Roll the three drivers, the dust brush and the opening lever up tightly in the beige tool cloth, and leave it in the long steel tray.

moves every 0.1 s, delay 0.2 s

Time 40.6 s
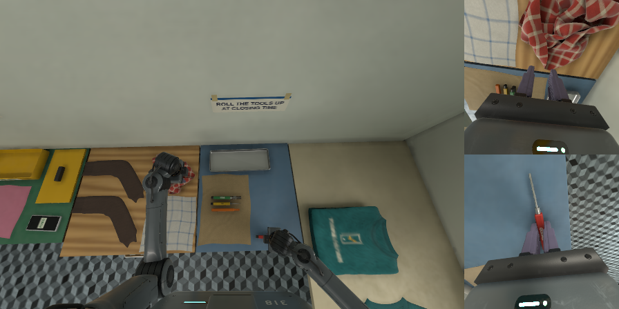C569 R544726229500600500496500400013e601632170 L441702296500600500500500600030e443649208 E500569

R466477524500499500500
R460482529
R459487530499499500500
R458492530
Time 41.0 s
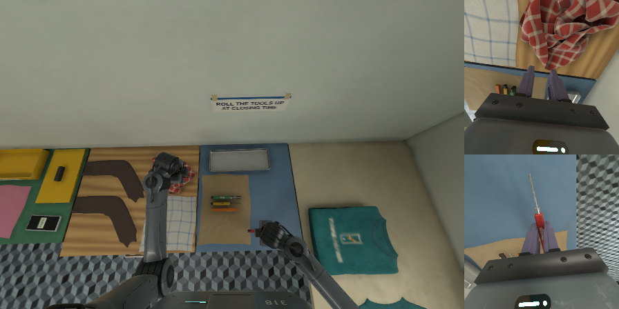C569 R530714239500600500497500400013e589640174 L441702296500600500500500600030e442649208 E500569

R457496529500499500500
R458499530501498500500
R458502530
R457506529500499500500
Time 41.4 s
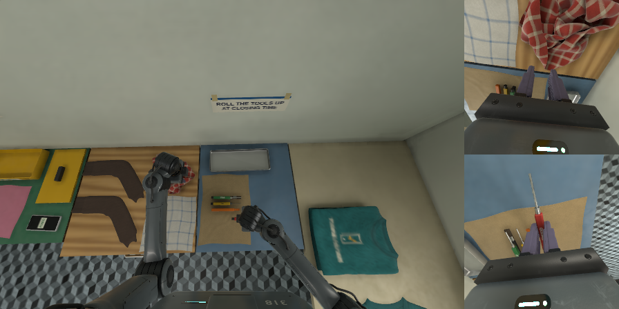C569 R513712251500600500498500400013e577646185 L441702296500600500500500600030e443649208 E500569

R459510528
R467514524
R475517518
R485518510
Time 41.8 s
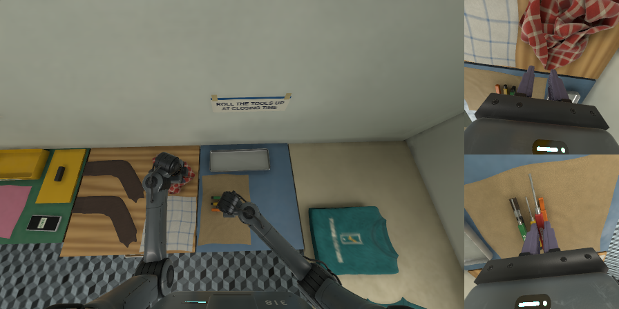C569 R495715264501600500500500400013e563650202 L441702296500600500500500600030e443649208 E500569

R492516505
R498509502
hold
hold
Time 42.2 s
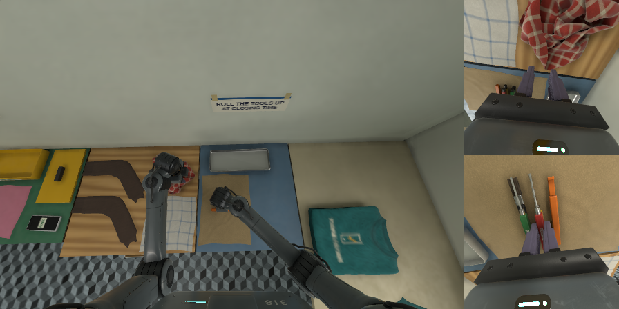C569 R489723268500600500500500400013e557649211 L441702296500600500500500600030e443649208 E500569

R500500499500499500500
R500500500500499500514
R500500500500500500505
hold
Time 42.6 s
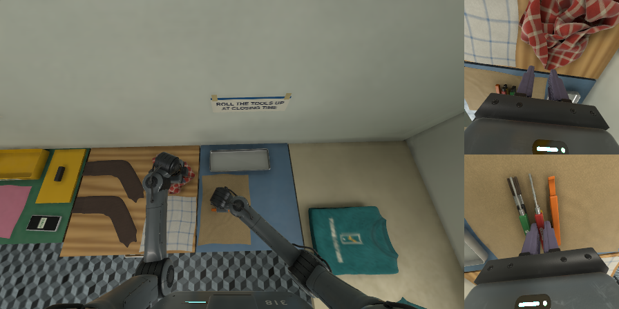C569 R489723268500600500501500400013e557649211 L441702296500600500500500600030e443649208 E500569

hold
R500499500
R502491500
R503485500500500500540
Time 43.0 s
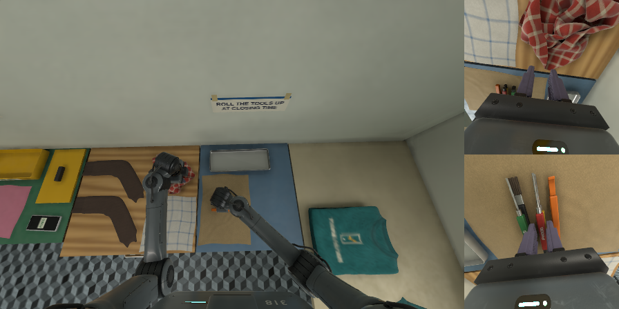C569 R489723268500600500500500400018e557649211 L441702296500600500500500600030e443649208 E500569

R502489500500500500540
R501496500500500500540
R500499500500500500540
R500500500500500500540
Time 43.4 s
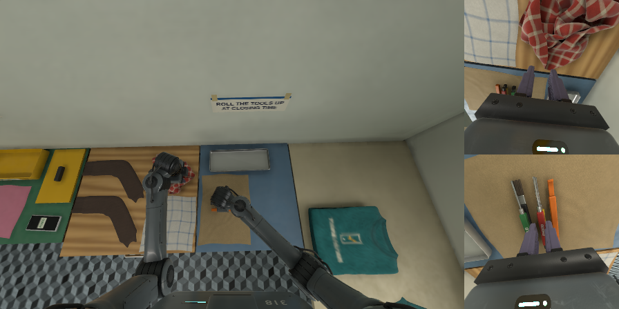C569 R490718268500600500500500400018e557649210 L441702296500600500500500600030e443649208 E500569

R500500500500500500540
R500500501500500500540
R500500500500500500527
R500500500
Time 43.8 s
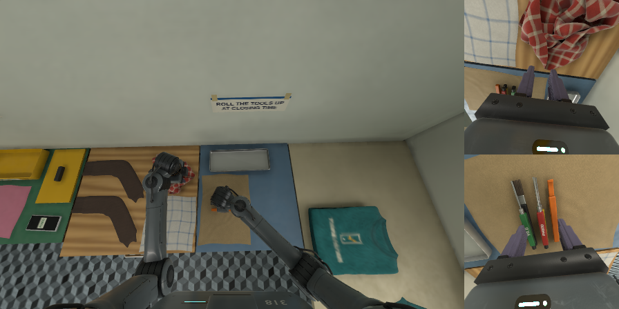C569 R490718268500600500500500400070e557649209 L441702296500600500500500600030e443649208 E500569

hold
R500502500
R503509500
R506516500
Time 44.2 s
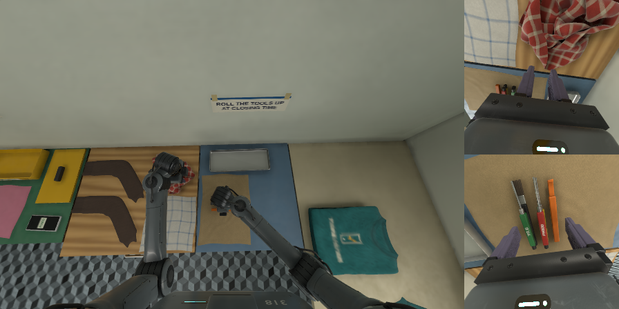C569 R490718268500600500500500400090e557649209 L441702296500600500500500600030e443649208 E500569

R505518500
R501515501
R500508500
hold
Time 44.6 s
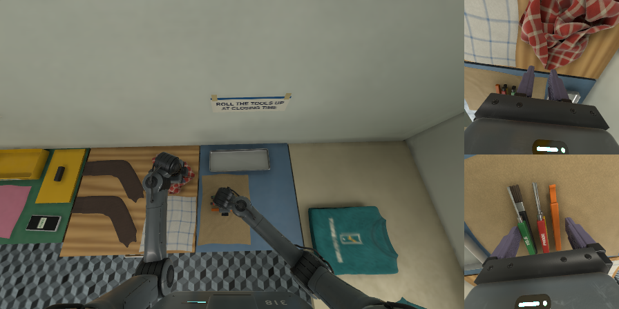C569 R492725268500600500500500400090e558649211 L441702296500600500500500600030e443649208 E500569

R500500499
R500500500500500500460
R499500500500500500460
R500500500500500500460
hold
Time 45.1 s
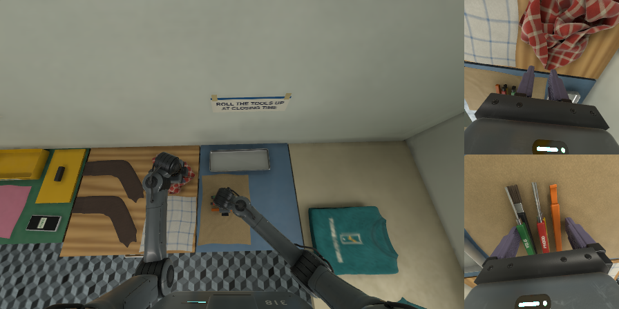C569 R492726268500600500500500400090e558649211 L441702296500600500500500600030e443649208 E500569

hold
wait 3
R500500500500500500460
R500500500500500500466
hold
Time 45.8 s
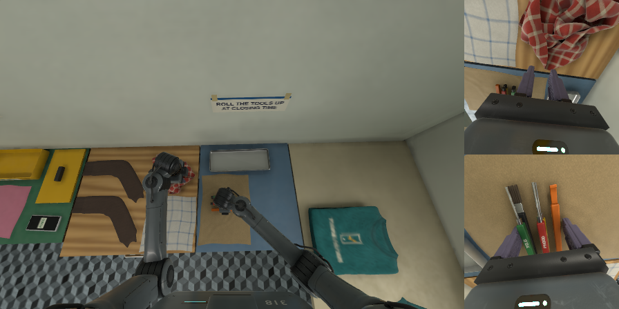C569 R492726268500600500500500400074e558649211 L441702296500600500500500600030e443649208 E500569

hold
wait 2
R500500500500500500510
hold
hold
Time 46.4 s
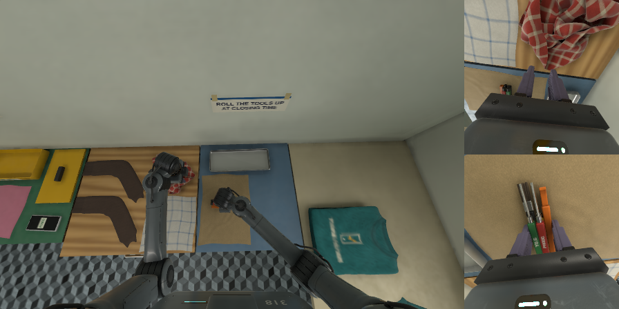C569 R492726268500600500500500400042e558649211 L441702296500600500500500600030e443649208 E500569

hold
hold
hold
R500492500
R500478500
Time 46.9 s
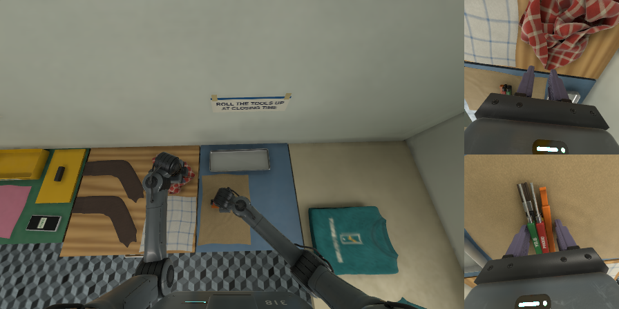C569 R492726268500600500500500400052e558649211 L441702296500600500500500600030e443649208 E500569

R503473507 L508503501
R509476520 L521507503
R516483533500500500478 L533511506
R522491542 L541514508
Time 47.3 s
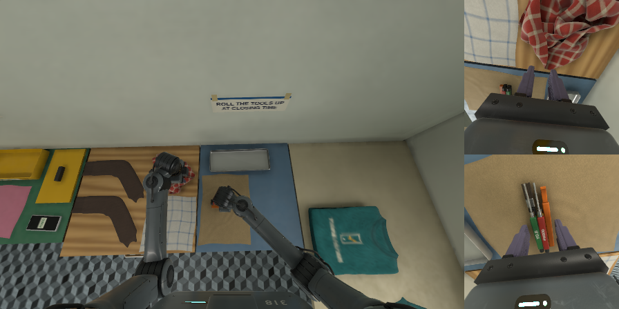C569 R493717270500600500500500400052e557649209 L443703296500600500500500600030e442649208 E500569

R524497545 L545517508
R523501546 L546518508500499499500
R521505542 L539518506
R516508533 L529518504
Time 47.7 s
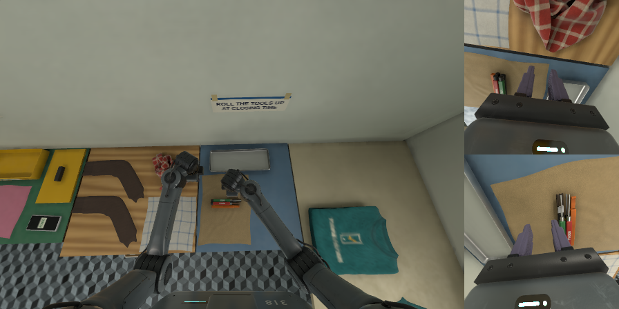C569 R501714286500600500500500400032e555649215 L459709299499600500500500600030e440649213 E500569

R511507521 L518514502
R506504511 L510508501
R503503505 L505504501
hold
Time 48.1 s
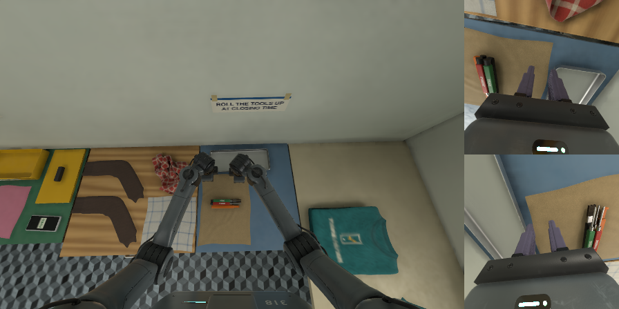C569 R509717301500600500500500400030e554646226 L473717301500600500499500600030e441648219 E500569

hold
hold
R500513498 L500513497
R500526498 L500526494
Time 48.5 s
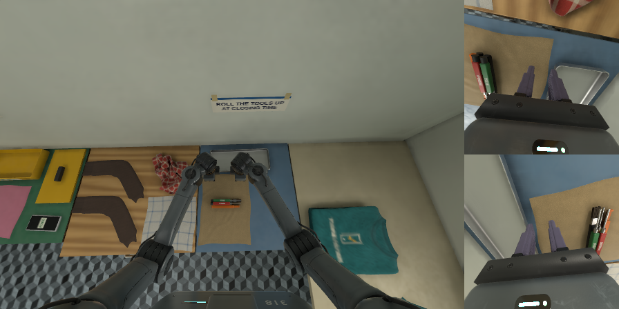C569 R509717302500600500500500400030e554646226 L474717302500600500500500600030e441648220 E500569

R500524498 L500524495
R499515500500500500500 L500515499
R500508501 L500508501
R500504500500500500493 L500504500500500500492
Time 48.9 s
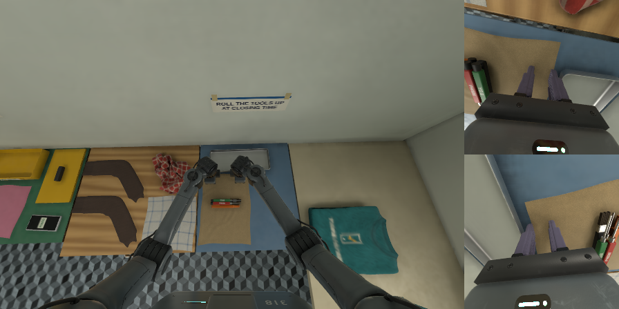C569 R509726301500600500500500400030e555645229 L474726300500600500499500600030e439648221 E500569

R500502498 L500502498
R500501496500500500490 L500502496500500500490
R500501494500500500490 L500502494
R500502493500500500490 L500502493500500500490
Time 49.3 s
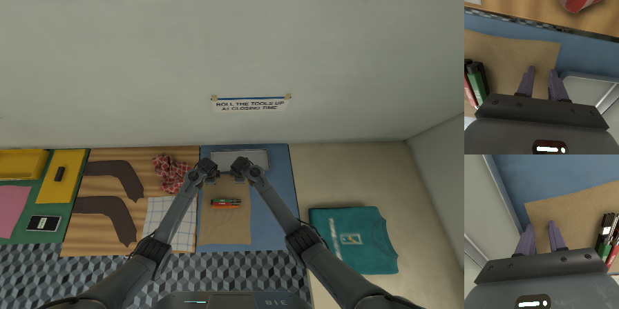C569 R509728301500600500500500400029e555645229 L474728300500600500499500600030e439648221 E500569

R501502494499500500490 L499502494500500500490
R501501494499500500490 L499502494499500500491
R500501494500500500490 L500502493499500500495
R500502495500500500495 L500502493500500500495
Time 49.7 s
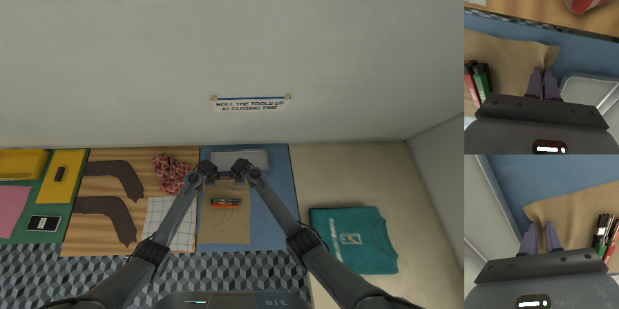C569 R509727299500600500500500400013e555646227 L474728298500600501500499600010e438648219 E500569

R501502496500500500495
R501501497499500500495
hold
hold
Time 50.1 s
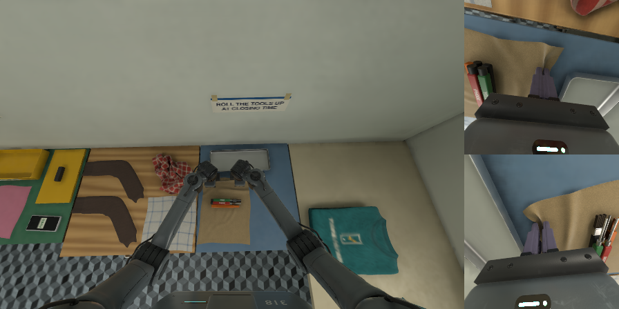C569 R509727298500600500500500400009e556646226 L474727297500600501500499600002e438648218 E500569

hold
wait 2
R501490496 L500490494
R501477491 L500478489
R500467482 L500469483
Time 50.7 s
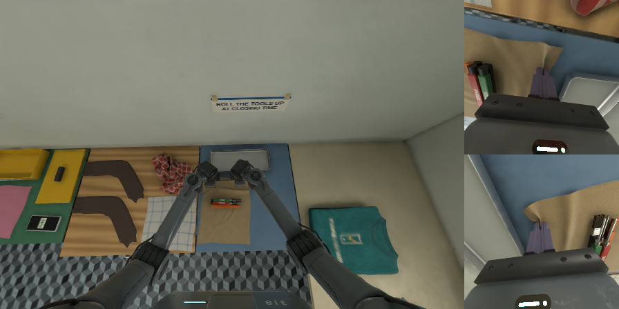C569 R509727297500600500501500400002e556646226 L474727296500600501500499600002e438648218 E500569

R500463474 L500465477
R500466465 L500468467
R501474458 L500475459499500501500
R501486452500500499500 L500486454
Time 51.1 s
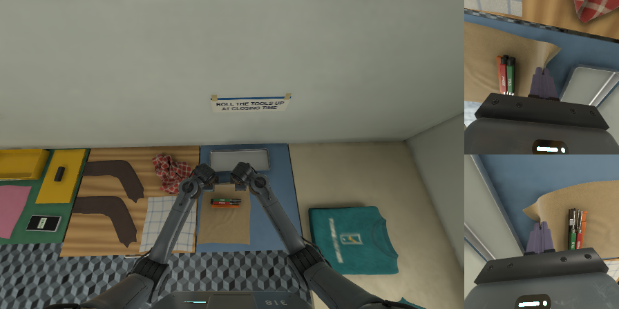C569 R509712288499600500500500400002e556649215 L474713288501600501499499600002e439650207 E500569

R500498451 L500497453
R500514455 L500513456
R500527462 L500525464
R500532477 L500530478
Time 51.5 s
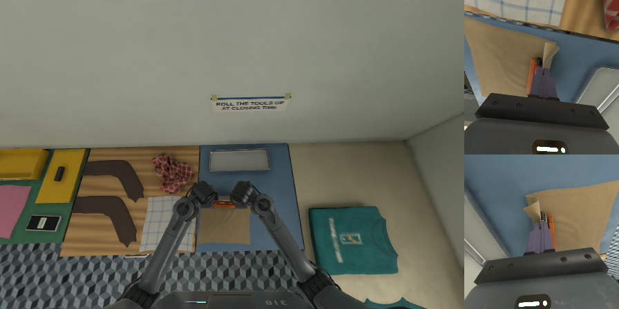C569 R509708268500600500500500400002e561650198 L474709268500600500499500600002e434649190 E500569

R500531491 L500529489
R500525500 L500523498
R500518501 L500517500
R500510500 L500509500
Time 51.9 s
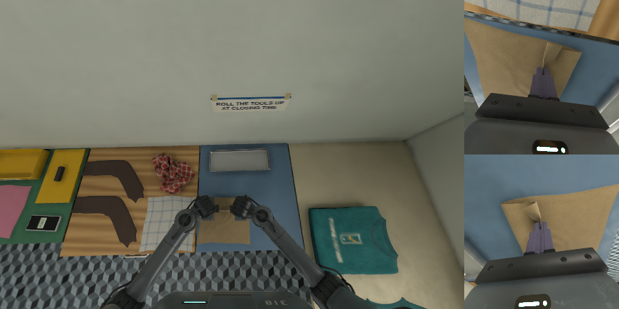C569 R509722259501600500500500400002e571649197 L474721259499600500499500600002e424647187 E500569

hold
hold
L500500500
R500500500500500500509 L500500500500500500509
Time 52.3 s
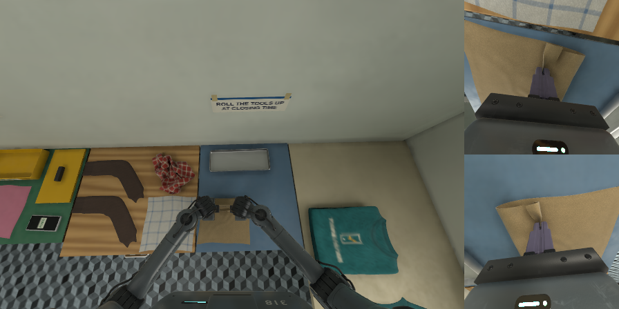C569 R509725259500600500500500400002e572649199 L474725259500600500499500600002e423647189 E500569

hold
hold
hold
R500498500 L500499500
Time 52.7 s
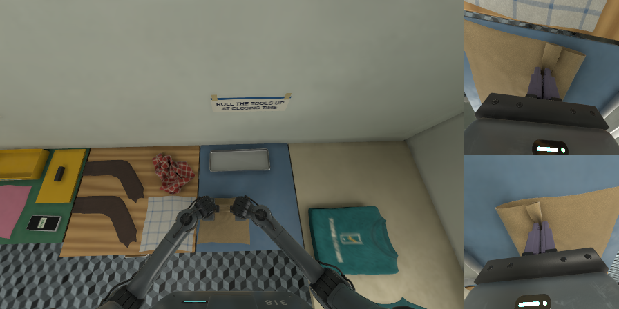C569 R509725259500600500500500400011e572649199 L474724259500600500500500600011e423647189 E500569

R500491498 L500492498
R500484493500500500519 L500484494500500500519
R500484483 L500484484
R500487474 L501487473
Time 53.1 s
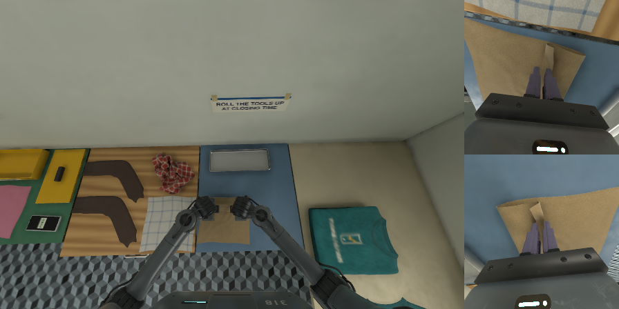C569 R509722259500600500500500400018e572649198 L474722259500600500499500600018e423647188 E500569

R500491465 L501492464
R500494461 L500496460
R501498459 L500499459
R501501461 L500501461
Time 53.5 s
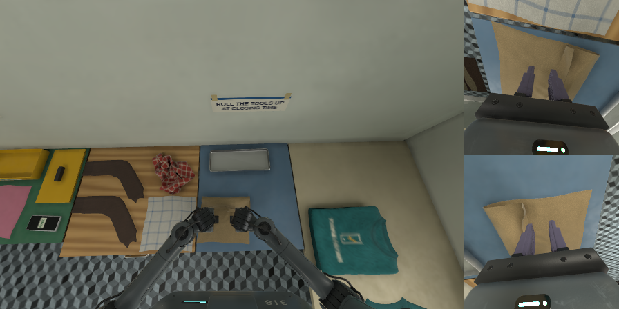C569 R509717246500600500500500400030e577648192 L474717246500600500499500600030e418644181 E500569

R500502468 L500502468
R500501476 L500502476
R500501486 L500501485
R500501493 L500501492
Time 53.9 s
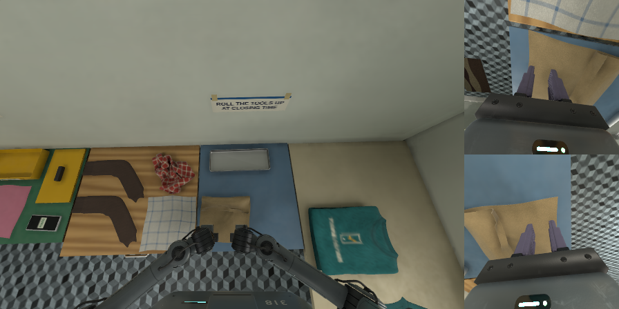C569 R509717230500600500500500400030e587645191 L474717230500600500499500600030e404639180 E500569

hold
R500500499
L501500500
hold
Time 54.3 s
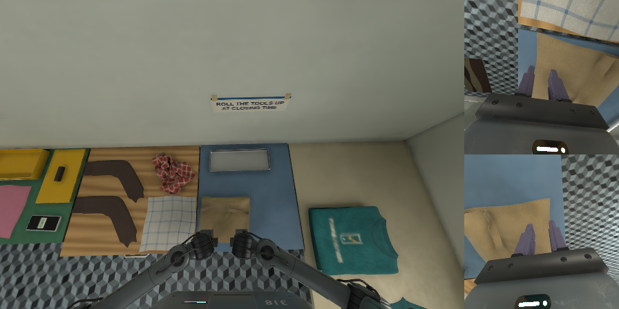C569 R509717227500600500500500400030e590644192 L474717227500600500499500600030e400638182 E500569

R500503500 L500502501
R499514499 L500514503
R500524499 L500525505e507504504
R501522500e499501506 L500523504e507504503
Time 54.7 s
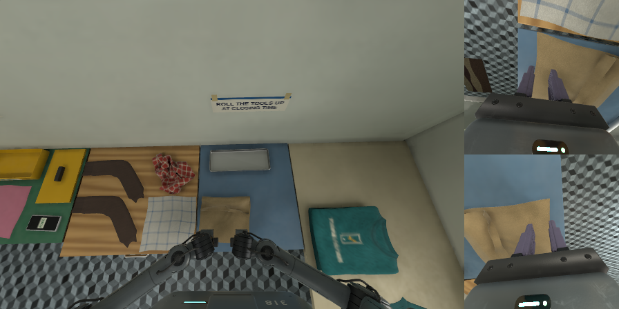C569 R509720227500600500500500400030e589644193 L474720228500600500499500600030e401638182 E500569

R501516499 L500515501e503502503
R499509498 L500508500
R499504501500500501492 L500504501500500500492
R500502502 L500502502
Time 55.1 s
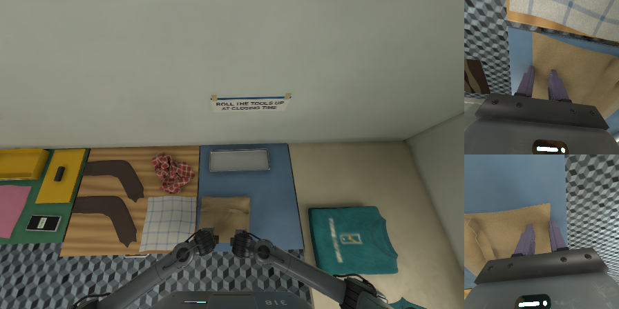C569 R509728226501600500500500400030e589645195 L474727228500600500500500600030e403640183 E500569

R501502503500500500490 L499502503500500500490
R501502505 L499502505500500500490
R501502505 L499502505500500500490
R501502505500500500490 L499502505501500500491
